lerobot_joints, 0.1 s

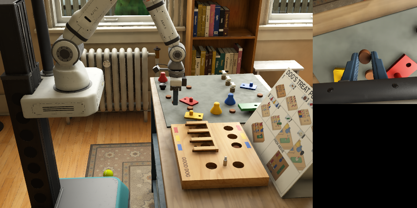R joints 2 36 121 0 25 4, 481 -12 53, 0 0 -100, 10 100 0, 22. Torso joints 497. Base. Camera 364 -1428 751, 2 89 -45, 100 -2 0
{"j1.pos": 1.6, "j2.pos": 35.7, "j3.pos": 120.7, "j4.pos": -0.1, "j5.pos": 25.1, "j6.pos": 4.0, "grip.pos": 20, "t1.pos": 497.0, "forward.pos": 0.0, "left.pos": 0.0, "turn_left.pos": 0.0}

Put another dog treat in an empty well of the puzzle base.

{"j1.pos": 7.8, "j2.pos": 35.6, "j3.pos": 117.6, "j4.pos": -0.4, "j5.pos": 28.3, "j6.pos": 10.2, "grip.pos": 19, "t1.pos": 497.0, "forward.pos": 0.1, "left.pos": 0.0, "turn_left.pos": 0.0}
